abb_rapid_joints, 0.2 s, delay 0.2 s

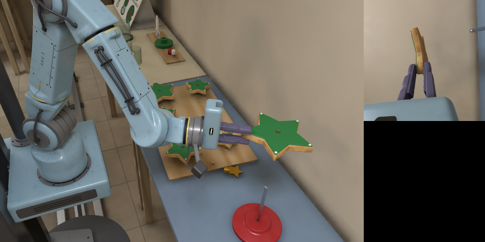R joints 34 16 -18 129 -10 -67 -54, 464 -367 264, 88 -47 -4, -6 -2 -100, 16. Torso joints 469. Camera 169 -785 719, 27 72 -64, 94 -35 0
MoveAbsJ [34.4,15.6,-17.7,129.3,-10.2,-67.0,-53.7], vmax, fine, tool0;
g_MoveTo 16.3;
Set_torso [468.5];

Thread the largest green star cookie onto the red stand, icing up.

MoveAbsJ [35.6,27.5,-19.4,131.9,6.4,-85.0,-64.3], vmax, fine, tool0;
g_MoveTo 13.9;
